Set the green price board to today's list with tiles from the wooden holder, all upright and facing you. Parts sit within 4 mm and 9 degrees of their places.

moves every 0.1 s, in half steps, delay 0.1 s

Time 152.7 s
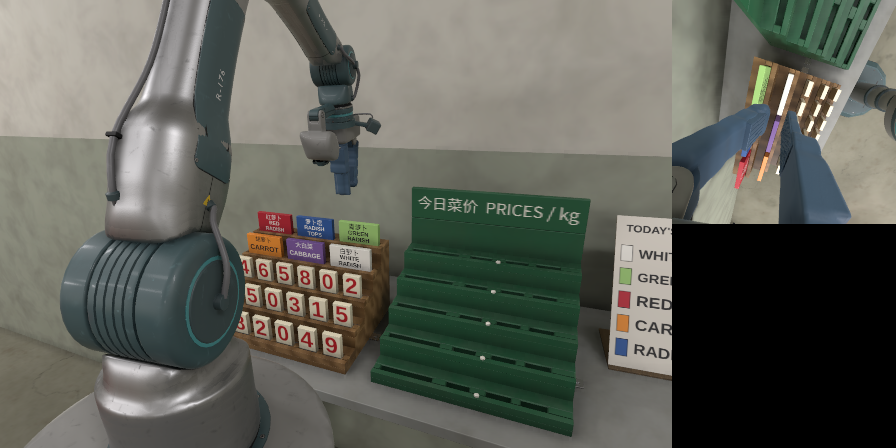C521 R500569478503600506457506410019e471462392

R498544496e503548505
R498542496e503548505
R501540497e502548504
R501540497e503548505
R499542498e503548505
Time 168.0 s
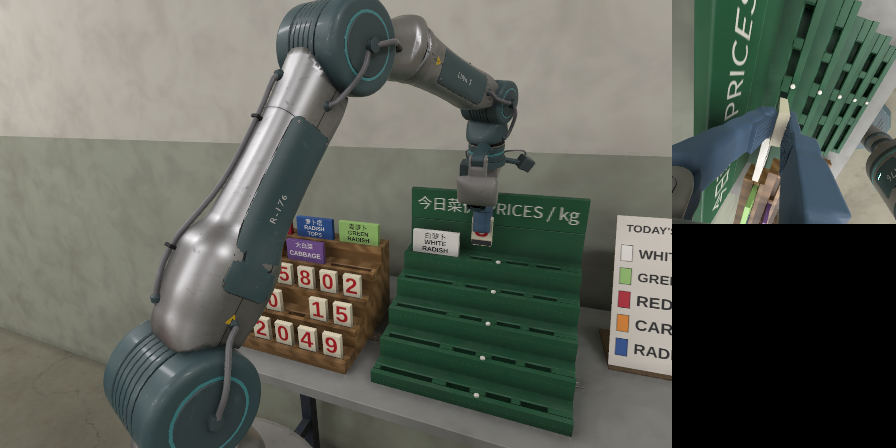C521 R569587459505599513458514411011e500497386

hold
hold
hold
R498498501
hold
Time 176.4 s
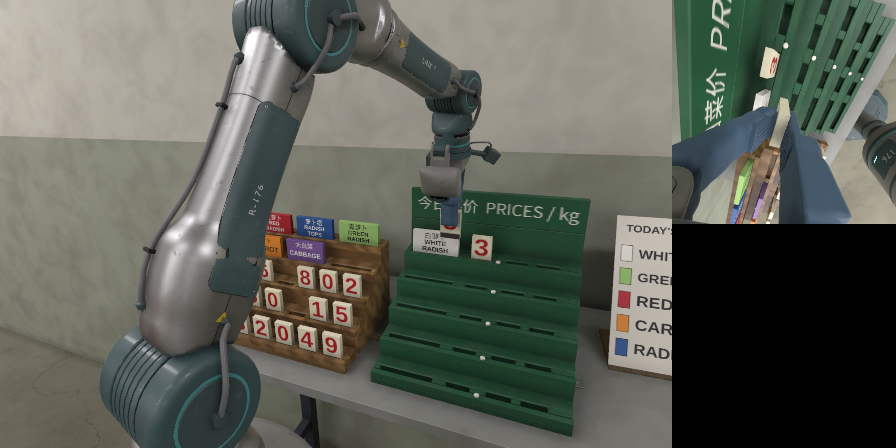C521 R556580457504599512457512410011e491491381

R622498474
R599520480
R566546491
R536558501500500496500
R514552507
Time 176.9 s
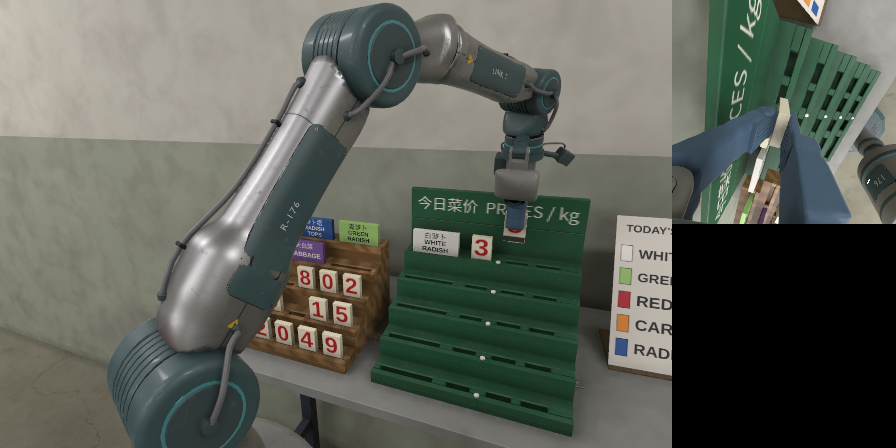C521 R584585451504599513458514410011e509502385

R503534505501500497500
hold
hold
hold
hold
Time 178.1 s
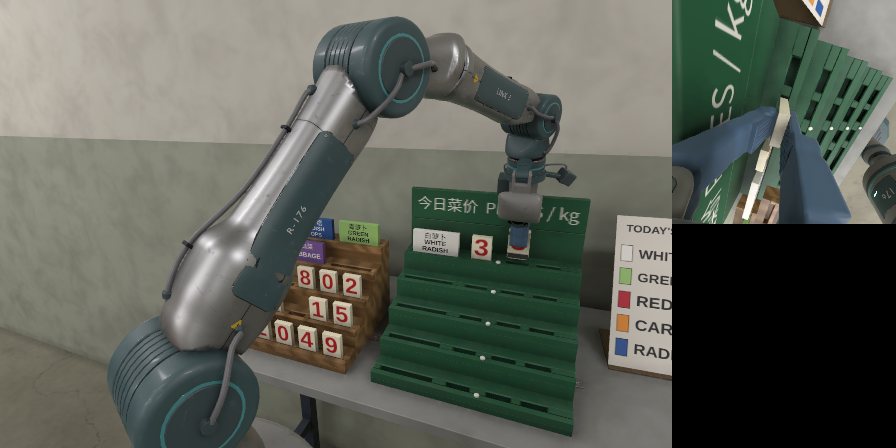C521 R585592452506599513458514411011e509503386

hold
R498506501499500498500
R498514501498502496500
R496522502
R498522501501500497500
R497520499
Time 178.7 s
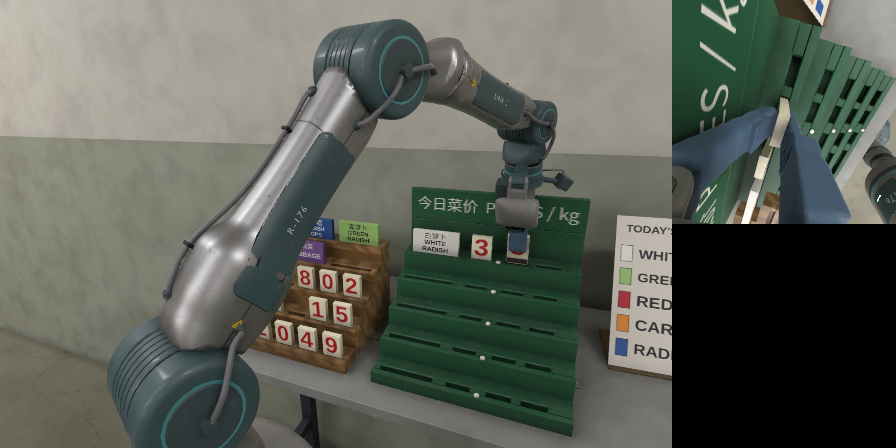C521 R585595453507599512457514411011e509503386

R497514499
R497506499
hold
hold
R497498499500500500510
R497498499500500500509
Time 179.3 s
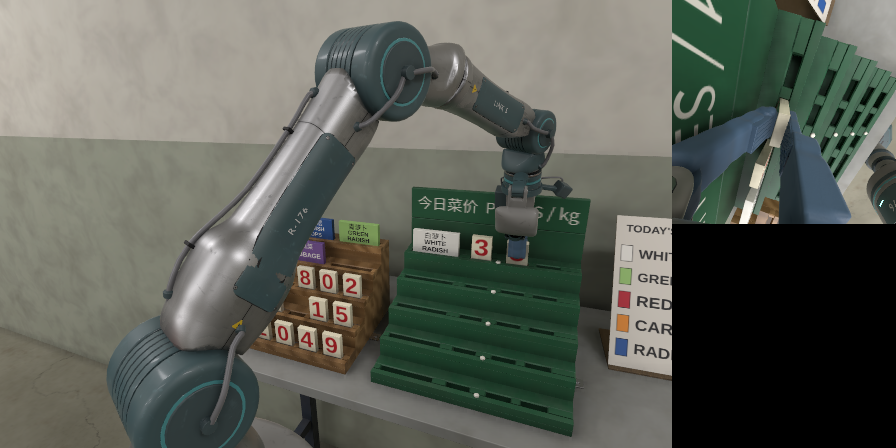C521 R585598453507599513458515411011e510504387

hold
hold
R498488501502500499500
R500472504506500499500
R498456501509500500500
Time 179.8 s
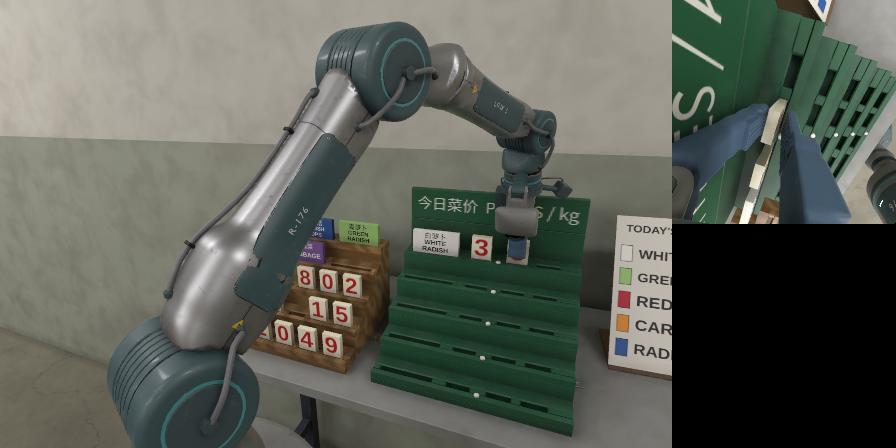C521 R585598453507599513458515411020e510504387

R493444494506500499500
R475446494
R448452498
R418470505498500501500
R391490512496500502500
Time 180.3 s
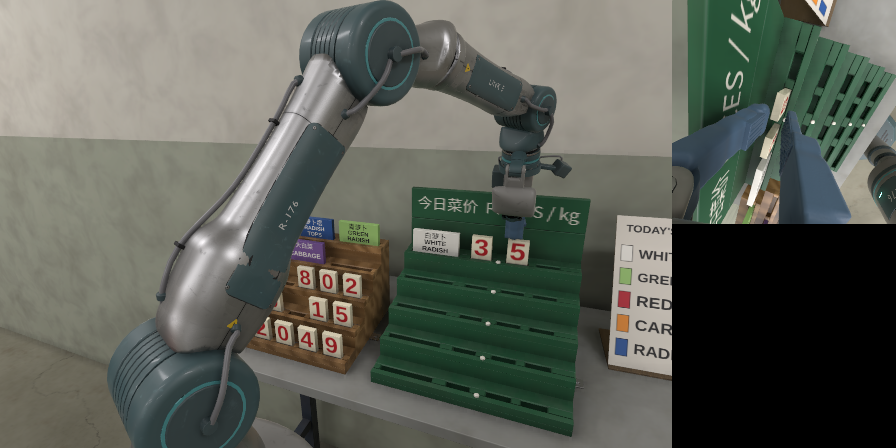C521 R579586453508598517458519411020e502496382

R373510518495500503500
R367520519495500503500
R365522520495500503500
R365522520495500504500
R366522522495500504500
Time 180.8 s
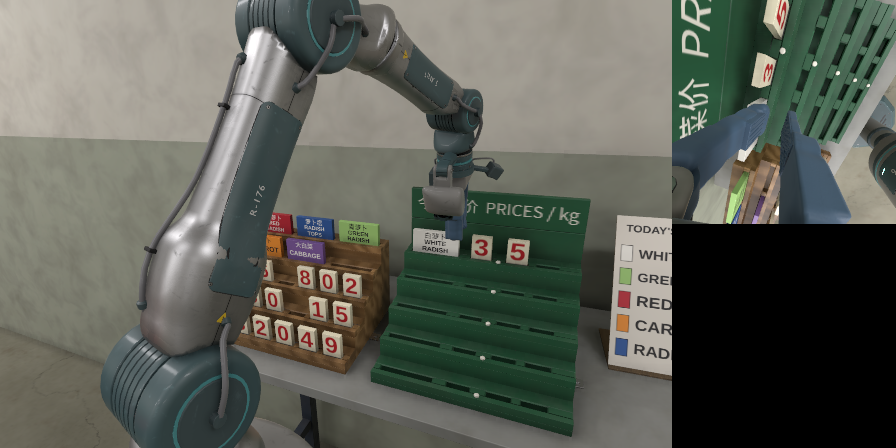C521 R551589457507599514457515411020e489489381

R368524521495498504500
R368524521495498504500
R367524519495500504500
R366524521495500504500
R366524521495500504500
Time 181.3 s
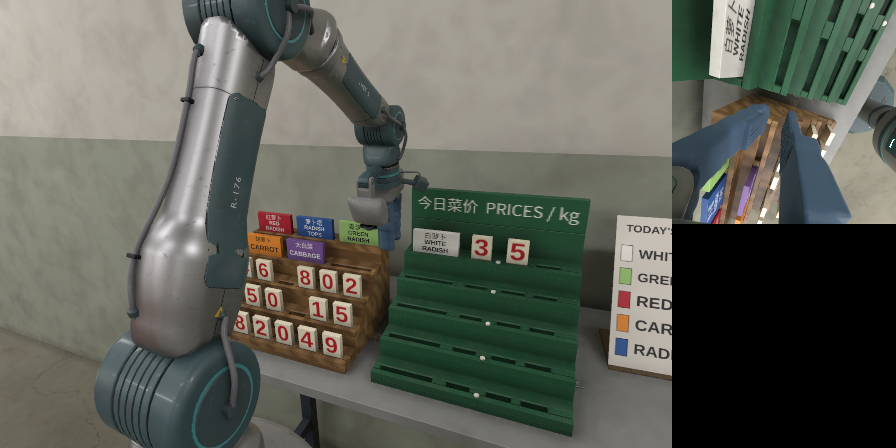C521 R518595462505599509457511410020e476486381

R376528519495500504500
R393534517
R422538513497500504500
R455536508
R481526502
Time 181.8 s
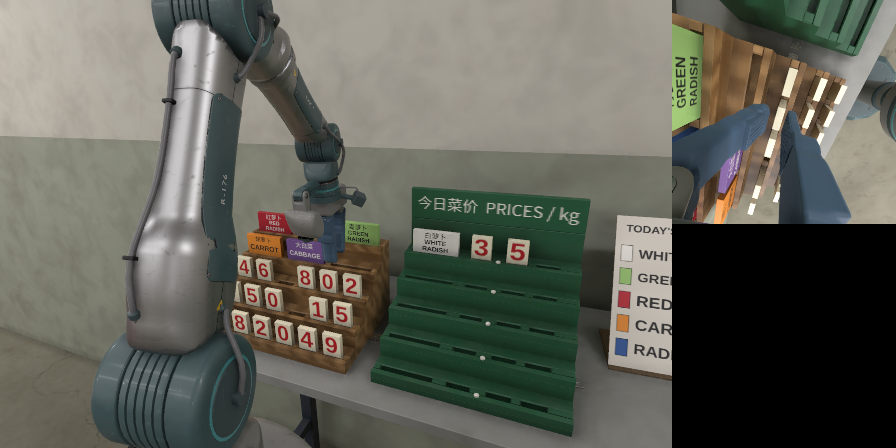C521 R489603467503600506457507410020e467486386

R496512500
R499500498
hold
hold
hold
hold
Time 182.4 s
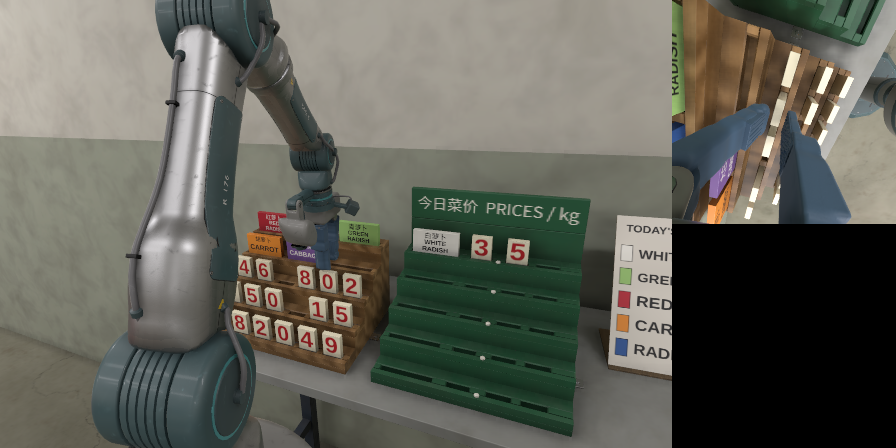C521 R487607468502600505457506410020e467488388

R503498496
hold
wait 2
R500512500
R501526502
R503540501500498500500
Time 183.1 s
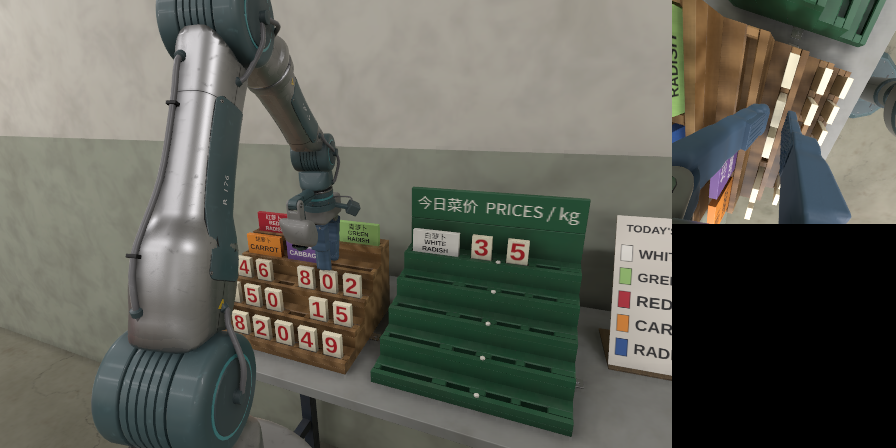C521 R487609468502600505457506410020e467488390

R502540499
R502534499
R500522500
R499510498
hold
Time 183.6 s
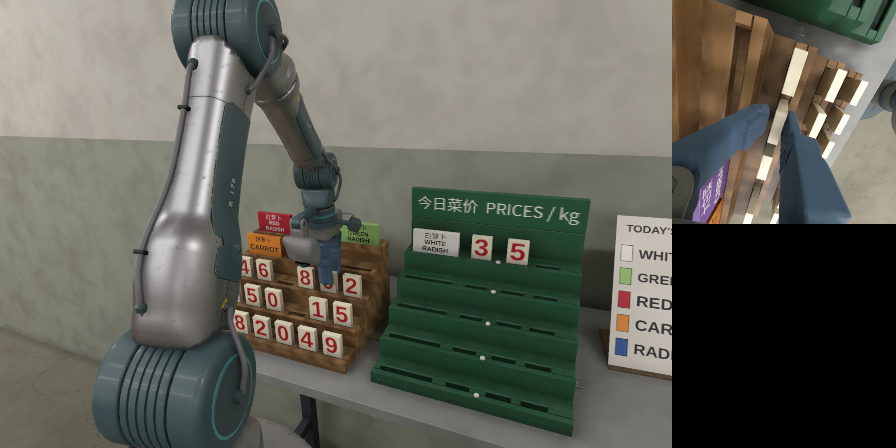C521 R488617468502600505458506410020e468491394

hold
hold
R501498497500500500480
hold
hold
hold
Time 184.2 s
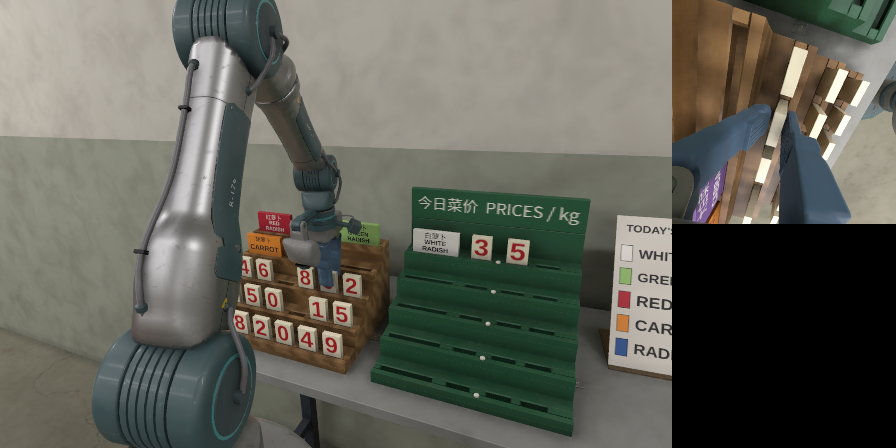C521 R488618468502600505458506410012e469491394

hold
hold
R499494498
R499474498
R498448496
R501418493
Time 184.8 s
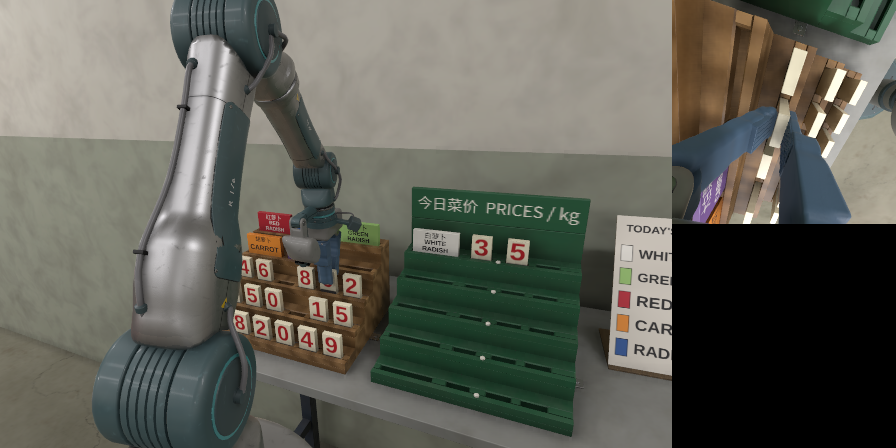C521 R488615468502600505458506410011e468491393

R508402489502500499500
R535406486
R563422479502500499500
R595442476
R615458473502502499500
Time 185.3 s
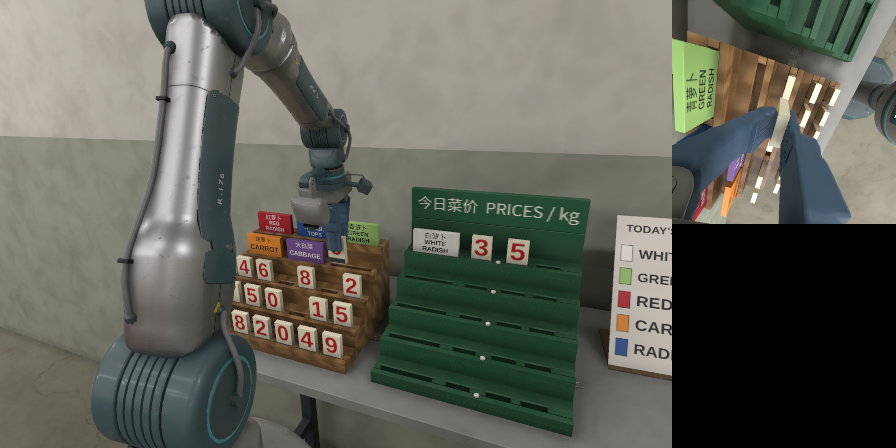C521 R499593465502600507458508410011e469484380

R626470472
R630474470503500496500
R630474470
R629474468
R627476470501502497500
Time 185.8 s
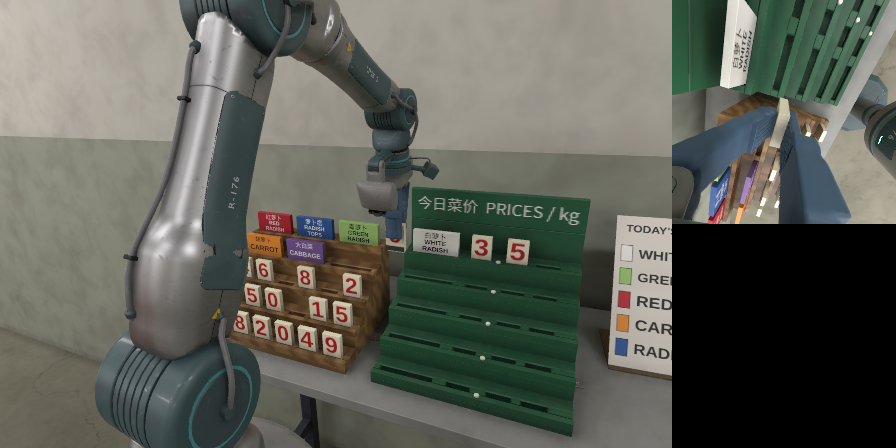C521 R531586458503600509458509410011e480486378

R628476472503502497500
R629476473
R628476471503500496500
R626476472
R626476472503500496500
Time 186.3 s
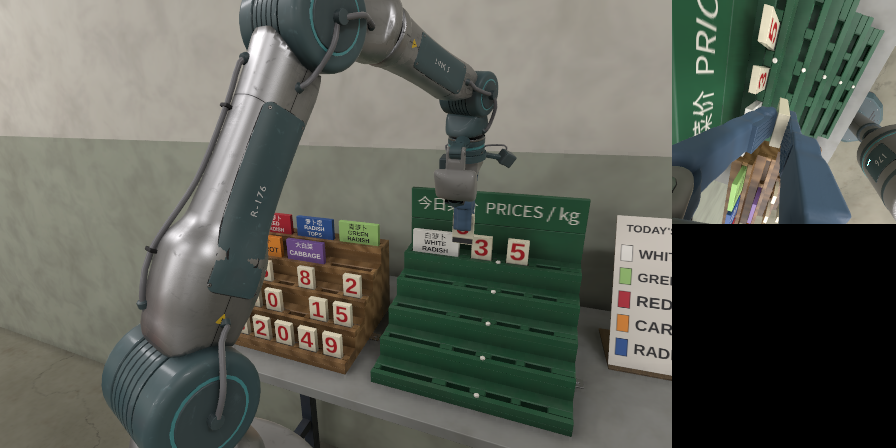C521 R564580451503599511457512410011e495491380

R627478474
R625482475503500496500
R612498479
R592518484
R561546494
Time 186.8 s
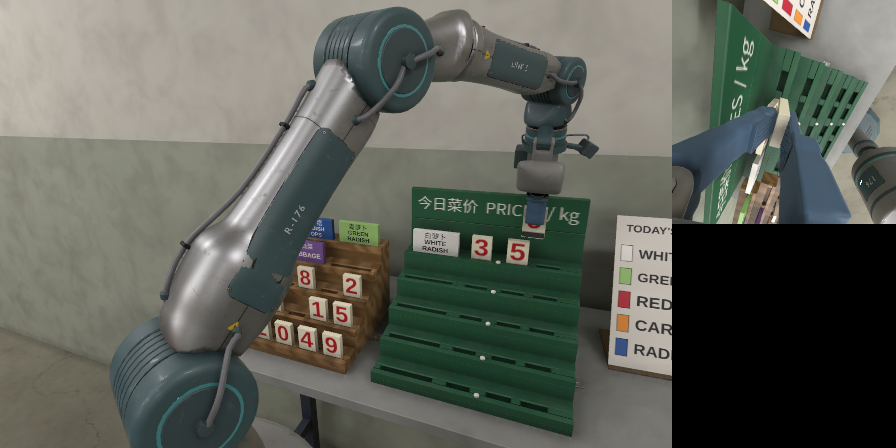C521 R591578446504599513458513410011e510501382

R534560502503500496500
R512556507
R503540505
R496520502
R497506499
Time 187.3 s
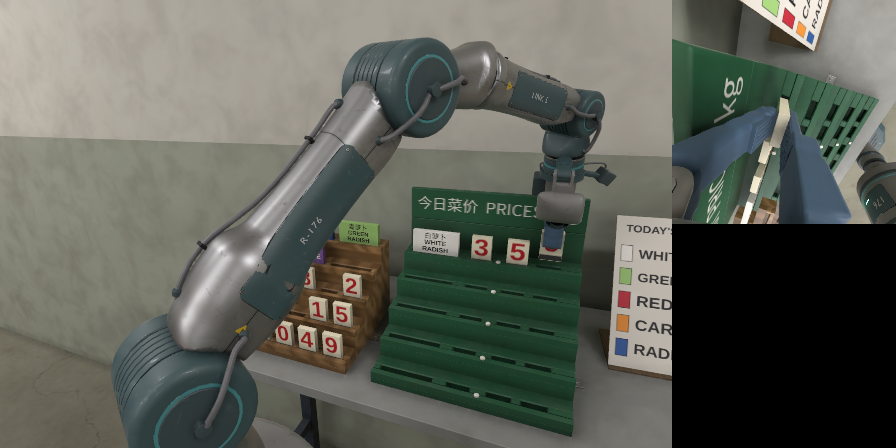C521 R599591446505599514458515410011e517508384

hold
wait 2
R496496500
R494496501
hold
hold
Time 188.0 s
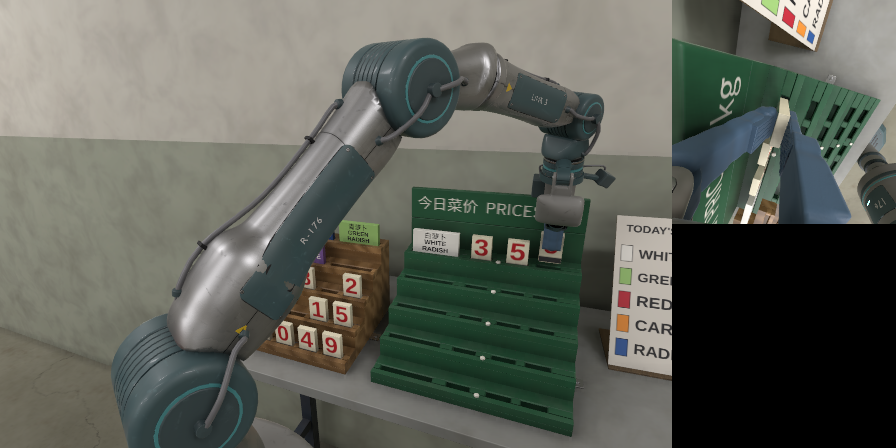C521 R598591446506599514458515411011e517509384

hold
R497506499499502498500
R497514499
R498522501
R498522501
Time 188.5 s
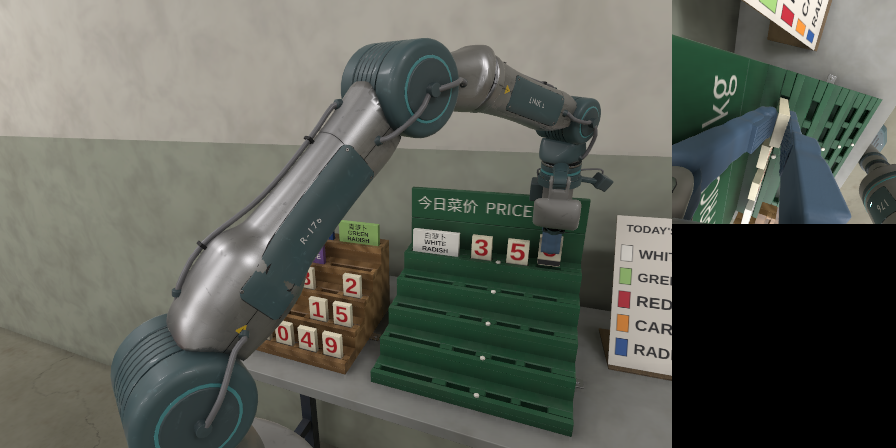C521 R598594446506599513457515411011e517509385

R497520499
R497514499
R497506499
hold
hold
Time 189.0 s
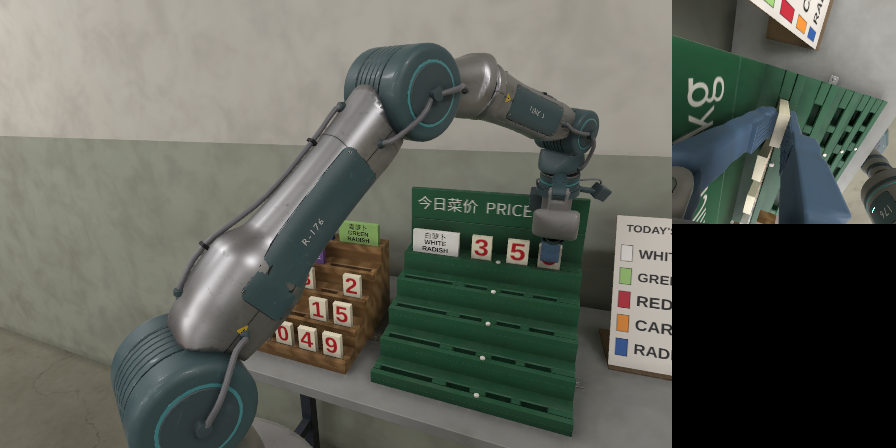C521 R599598447506599513457515411011e518510385

R497498499500500500510
R497498499500500500509
hold
hold
R497494499
R496480502504500498500
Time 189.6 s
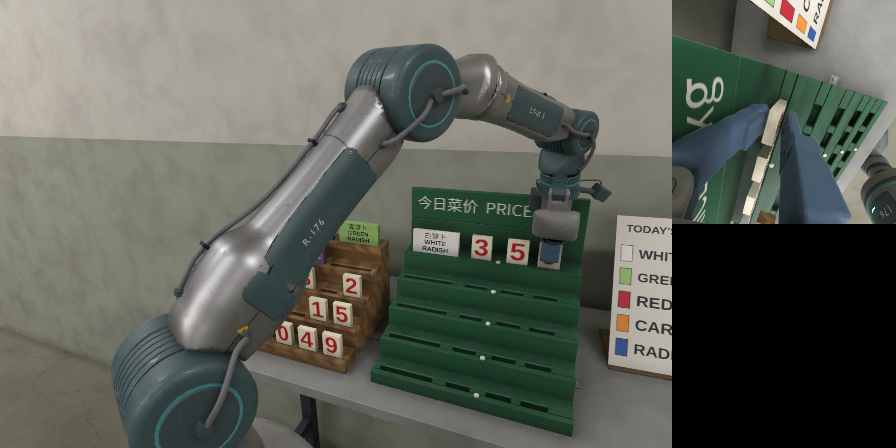C521 R599598447506599513457515411020e518510385

R497464504507500497500
R494448501507500497500
R488442497
R464440504
R439446516498500501500
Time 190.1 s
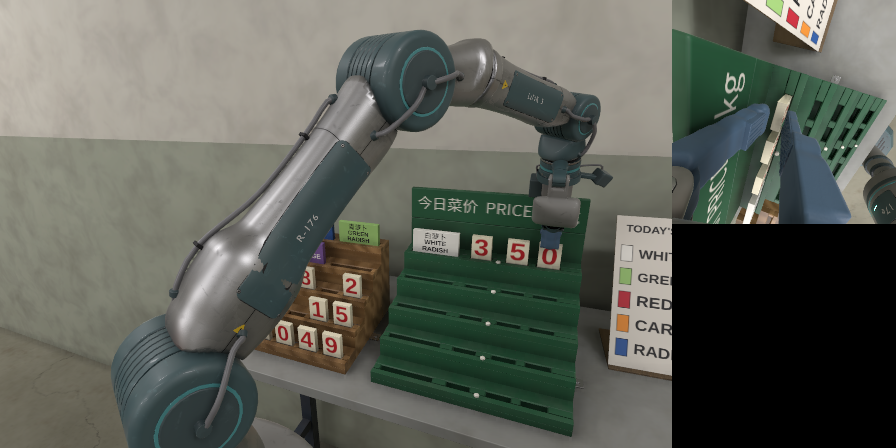C521 R598589447508598517458519411020e515506383

R406460536496500502500
R386478549
R376490557495500503500
R375494555
R376498557495500504500
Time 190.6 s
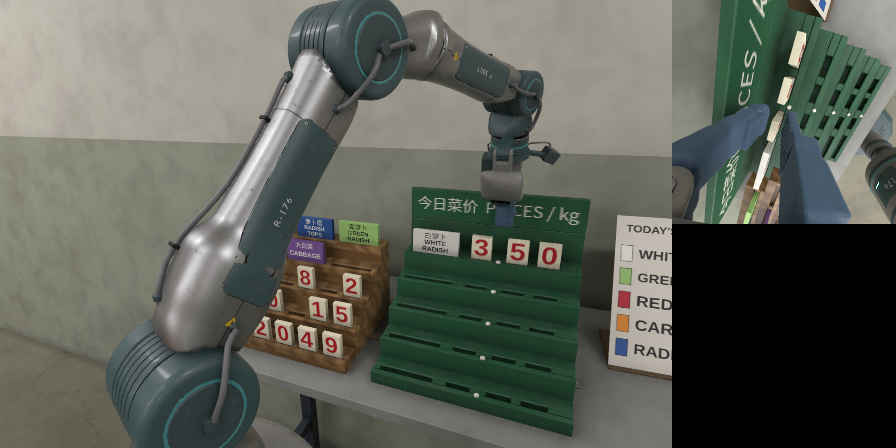C521 R575581456507599515457516411020e501497384

R374498556495498504500
R375498558495498504500
R374496557495500504500
R376496556495500504500
R376496556495500503500
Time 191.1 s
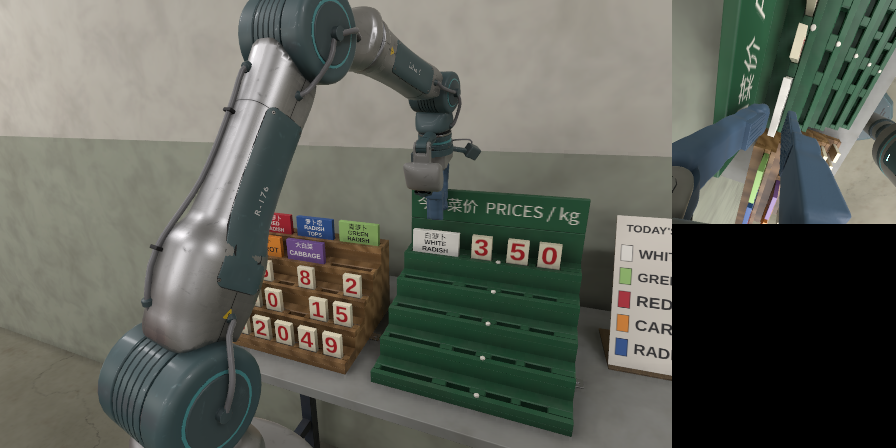C521 R544581471505599510457511410020e488493388

R376498557
R377500558497500504500
R389508551497500504500
R408518544497500504500
R440526528
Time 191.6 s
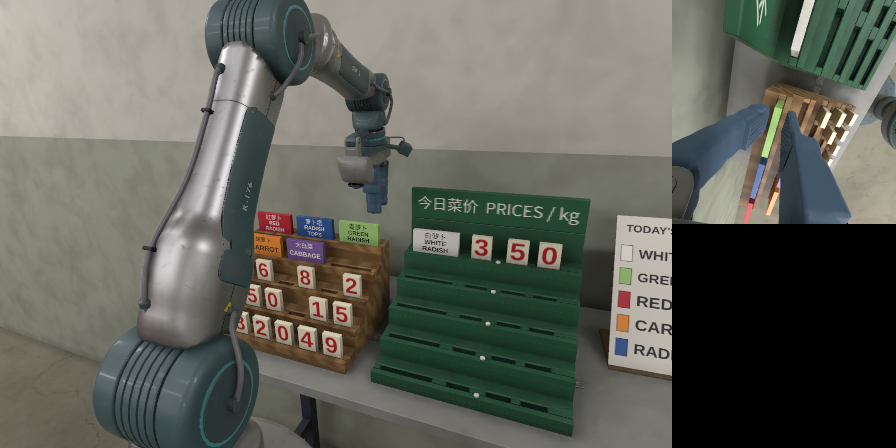C521 R512583486504600506457507410020e476494397

R469526515
R491516504
R497504499
hold
hold
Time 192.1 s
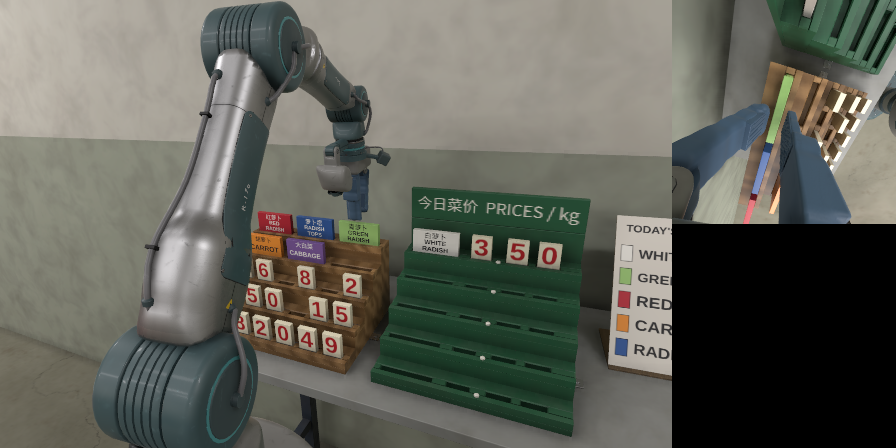C521 R506587490503600506457506410020e475495399

hold
R501498497
R503498496
R503498496
hold
hold
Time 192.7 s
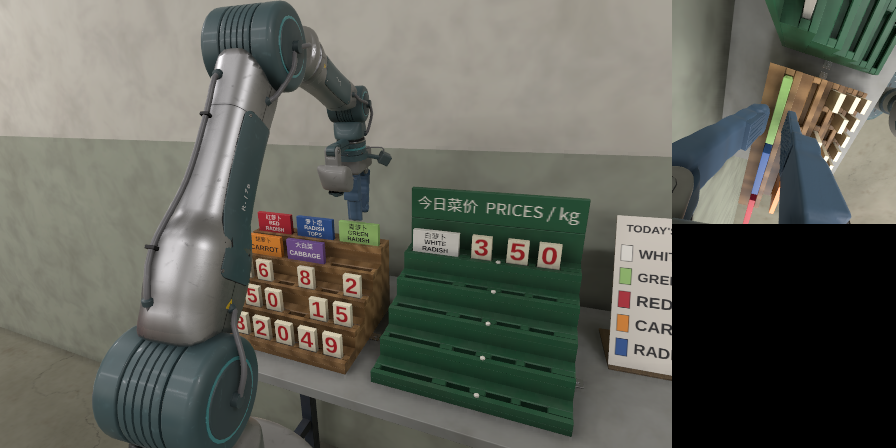C521 R506587489503600506457506410020e475495399

R499512498
R502526499
R503540501
R501540502500498500500
R500534500
R499522498500500500500
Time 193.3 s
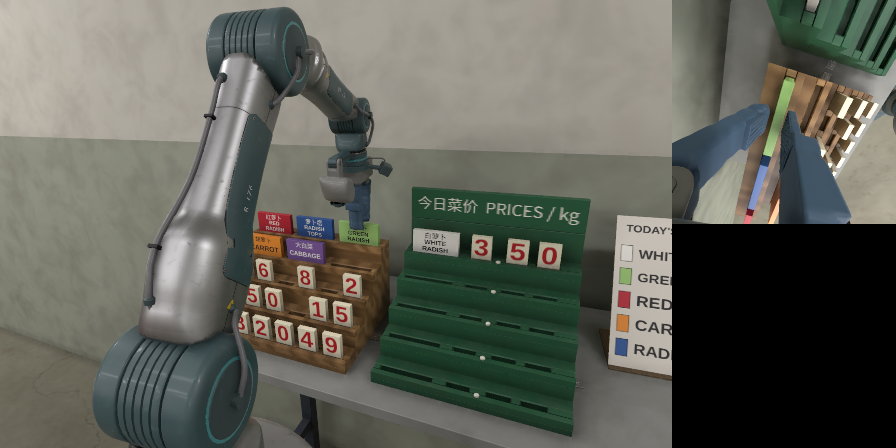C521 R506595490502600505458506410020e476498402

R501510497
hold
R499498498
hold
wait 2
R499498498500500500480
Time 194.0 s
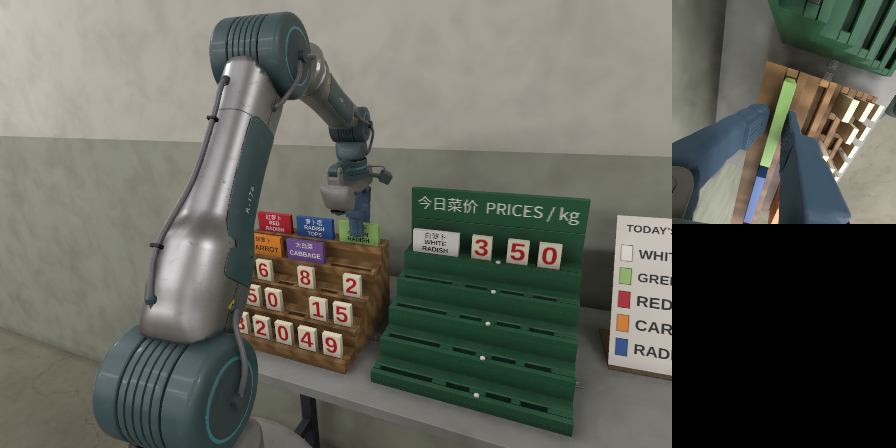C521 R506598490503600505457506410020e476498402

hold
hold
R501496497
hold
hold
R499494498
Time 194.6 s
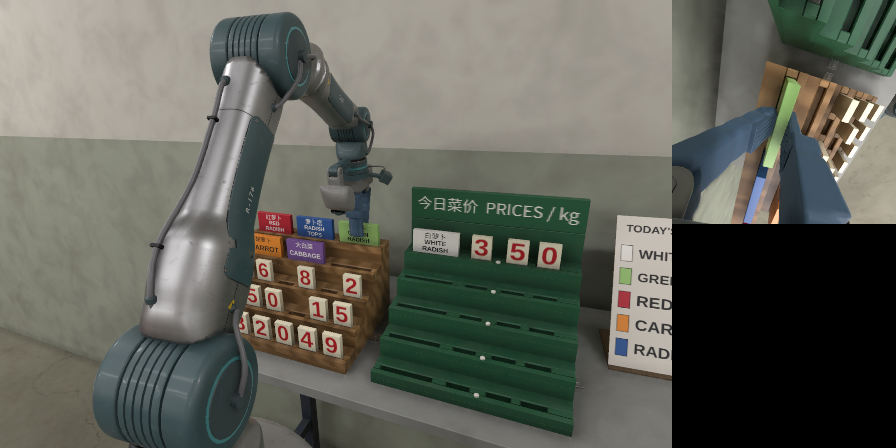C521 R506598490502600505457506410011e476498402

R498474496
R497450495
R502424490
R508414483
R525426468
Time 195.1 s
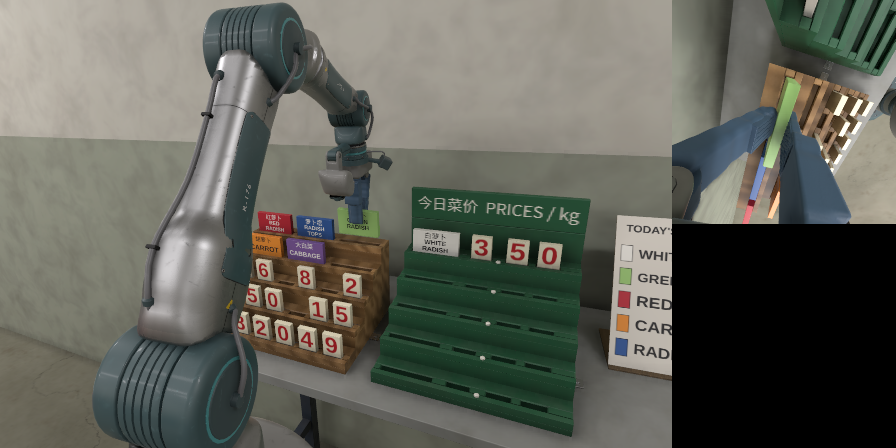C521 R507587489503600506457506410011e475496399

R544450453
R569482435
R587504422
R594518414
R594526414
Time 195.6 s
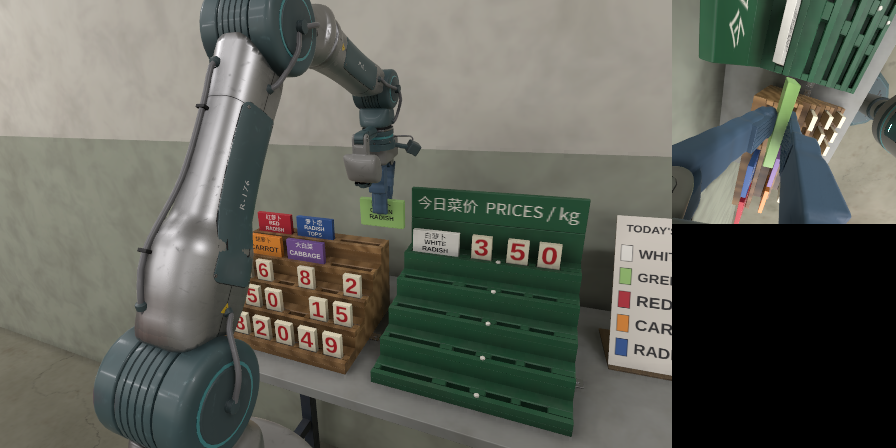C521 R524581473502600506457506410011e480490388

R588538419
R578552430
R555566452
R532572474
R514562491
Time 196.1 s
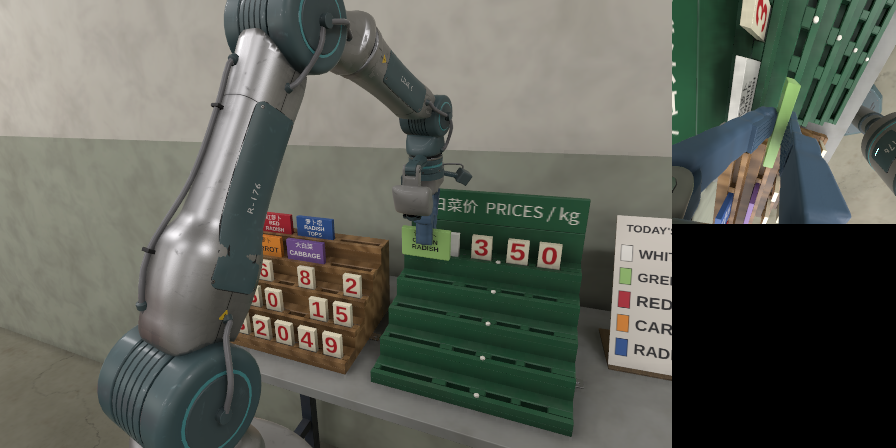C521 R541595458502600506457506410011e488491385

R504542498
R497520499
hold
hold
hold
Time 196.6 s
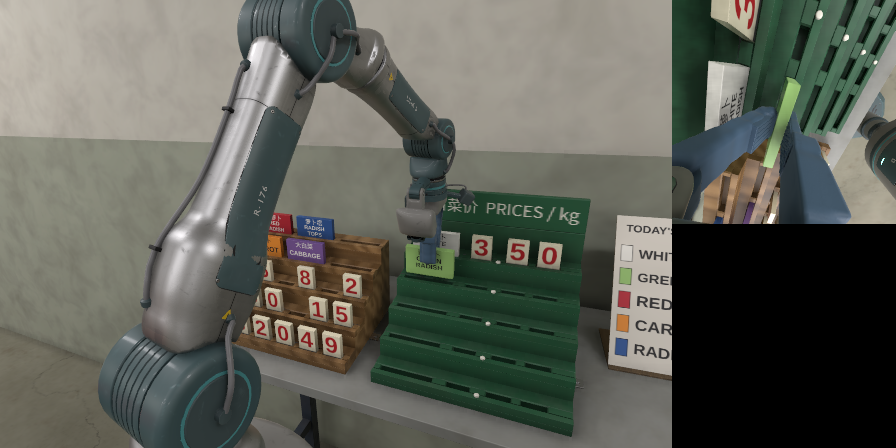C521 R542601458502600506457506410011e489492387

hold
hold
hold
R496496500
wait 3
R497508499
R497516499
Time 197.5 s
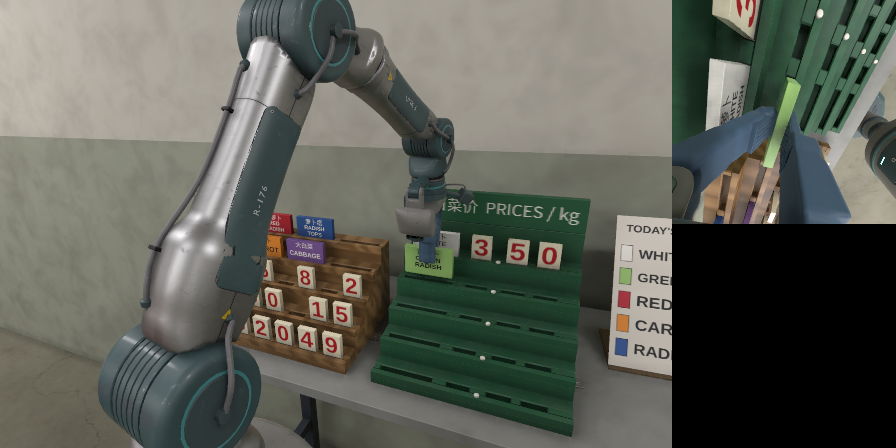C521 R542601458502600506457506410011e489493387

R497524499
R497522499
R497520499
R499514498
R499506498
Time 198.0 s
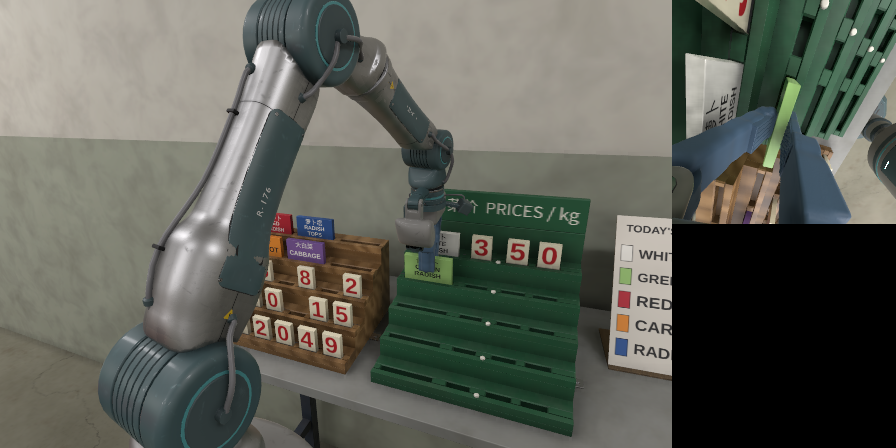C521 R541607458502600506457506410011e490494389

hold
hold
R497498499500500500510
R497498499500500500509
hold
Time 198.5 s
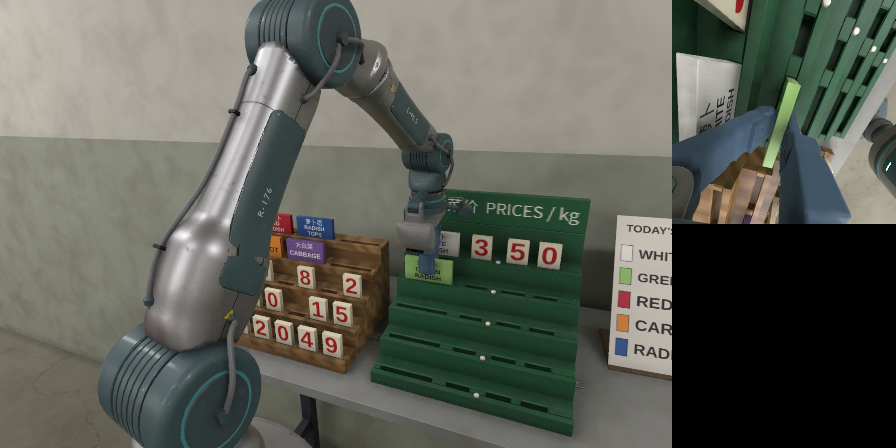C521 R542608458502600506457506410021e491494389

hold
R498484496
R497460495
R489438496
R475428503
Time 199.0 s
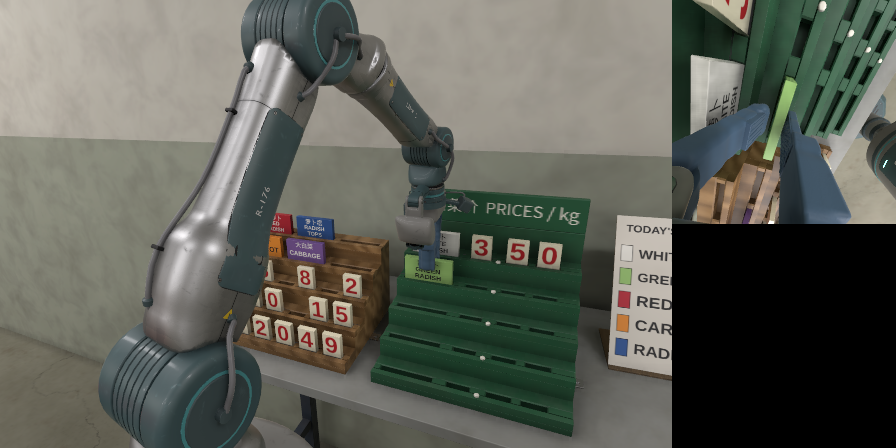C521 R541603458502600506457506410020e490493388

R446440512
R414460523
R386484534
R373500540
R367508542
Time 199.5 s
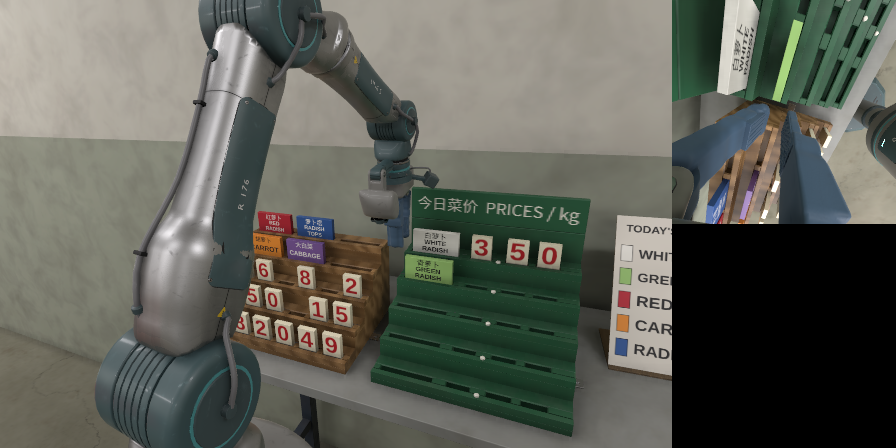C521 R523593463503600505457506410020e480488384

R367510541
R367510541
R367510541
R367510541
R367510543
